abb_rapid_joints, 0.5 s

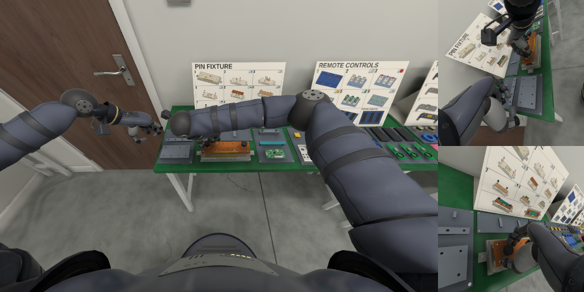R joints 88 0 -101 91 58 -102 126, 509 49 877, 0 0 -100, 82 -58 0, 32, tips 15 24 124, 24 70 126, 6 70 126, -10 40 65, -22 39 59. L joints 63 70 -62 111 94 -59 -19, 493 262 924, 0 0 -100, -58 81 -1, 11, tips 18 -28 106, 17 -66 108, 7 -43 74, -10 -40 66, -21 -39 59. Torso joints 644. Base. Head 0 52. Camera 125 -1 1349, 62 0 -79, 0 -100 0
T_ROB_R: MoveAbsJ [88.0,0.3,-100.6,90.8,58.0,-101.8,125.8], vmax, fine, tool0;
T_ROB_R: g_MoveTo 31.6;
T_ROB_R: Set_thumb [15.0,23.5,124.2];
T_ROB_R: Set_index [23.5,70.1,125.5];
T_ROB_R: Set_middle [6.3,70.3,125.6];
T_ROB_R: Set_ring [-9.9,40.0,65.5];
T_ROB_R: Set_little [-21.6,39.2,59.0];
T_ROB_L: MoveAbsJ [62.6,70.5,-62.0,110.8,94.1,-59.3,-19.4], vmax, fine, tool0;
T_ROB_L: g_MoveTo 11.4;
T_ROB_L: Set_thumb [17.5,-28.1,106.1];
T_ROB_L: Set_index [17.4,-65.9,108.3];
T_ROB_L: Set_middle [6.5,-43.2,74.1];
T_ROB_L: Set_ring [-9.6,-40.1,65.9];
T_ROB_L: Set_little [-21.2,-38.9,59.3];
Set_torso [644.1];
Set_base [0.0,0.0,0.0];
Set_head [0.0,52.0];

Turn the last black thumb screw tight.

T_ROB_R: MoveAbsJ [91.1,18.5,-104.0,105.6,51.0,-61.7,73.9], vmax, fine, tool0;
T_ROB_R: Set_thumb [15.1,22.8,124.3];
T_ROB_R: Set_index [24.0,70.1,125.5];
T_ROB_R: Set_middle [6.3,70.6,125.4];
T_ROB_R: Set_ring [-9.9,40.0,65.9];
T_ROB_R: Set_little [-21.3,39.3,58.8];
T_ROB_L: MoveAbsJ [62.8,70.5,-61.9,110.7,94.2,-59.5,-19.4], vmax, fine, tool0;
T_ROB_L: g_MoveTo 11.6;
T_ROB_L: Set_thumb [17.4,-28.0,106.1];
T_ROB_L: Set_index [17.3,-65.9,108.2];
T_ROB_L: Set_middle [6.5,-43.3,74.3];
T_ROB_L: Set_ring [-9.7,-40.0,65.8];
T_ROB_L: Set_little [-21.1,-38.8,59.0];
Set_base [-0.1,0.0,0.0];
Set_head [-0.1,52.0];
